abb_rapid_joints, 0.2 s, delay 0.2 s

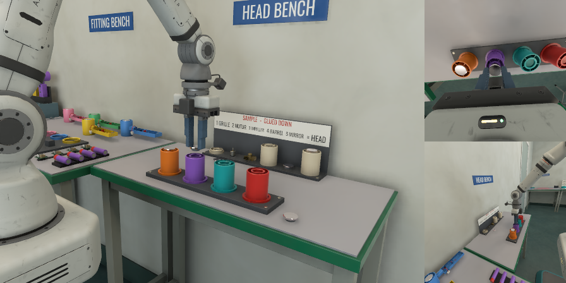R joints 6 16 122 0 42 -6, 478 -47 109, -1 0 -100, 0 -100 0, 28. Torso joints 418. Camera -137 -569 315, 77 59 -24, 61 -79 2
MoveAbsJ [6.2,15.9,122.1,-0.4,42.3,-6.2], vmax, fine, tool0;
g_MoveTo 27.6;
Set_torso [418.0];

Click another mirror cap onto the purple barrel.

MoveAbsJ [6.2,17.2,122.9,-0.4,40.2,-6.1], vmax, fine, tool0;
g_MoveTo 0.0;
